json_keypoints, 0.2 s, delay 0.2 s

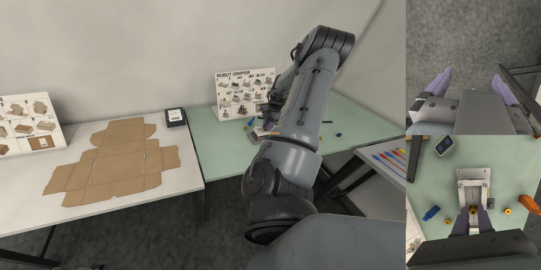R -123 -771 878, 0 0 -100, -49 87 0, 23. L 487 -49 775, 0 0 -100, 0 -100 0, 94. Base. Head -84 44. Camera 169 -82 1447, 8 -72 -69, -99 -10 0
{"right": {"points": [-122.4, -770.3, 998.5, -112.6, -789.1, 878.5, -133.3, -751.9, 878.5]}, "left": {"points": [487.5, -49.0, 894.6, 487.5, -106.0, 774.6, 487.5, 8.0, 774.6]}, "base": [0.0, 0.0, 0.000], "head": [-1.466, 0.766]}

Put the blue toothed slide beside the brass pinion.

{"right": {"points": [-122.4, -770.3, 1034.4, -112.6, -789.2, 914.4, -133.4, -752.0, 914.4]}, "left": {"points": [487.5, -49.1, 894.7, 487.5, -106.1, 774.6, 487.5, 7.9, 774.7]}}
